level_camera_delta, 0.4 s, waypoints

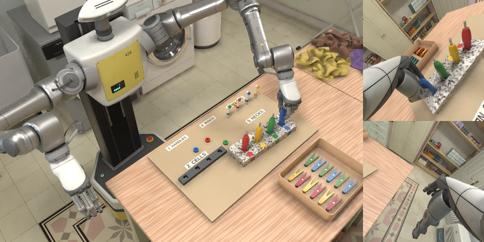R -322 827 490, 0 100 0, 57 0 -82, 104, tips 9 -10 133, 25 112 135, 7 113 135, -11 113 131. L 353 966 915, 0 100 1, -30 0 95, 11, tips 15 -32 134, 17 -69 135, 7 -48 68, -11 -46 60. Base. Camera 1076, -4 73 68, 100 6 0

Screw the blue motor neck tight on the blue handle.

R501499501 L500500501500583500489t501487496i502514496m500501500r500501501 B500500500
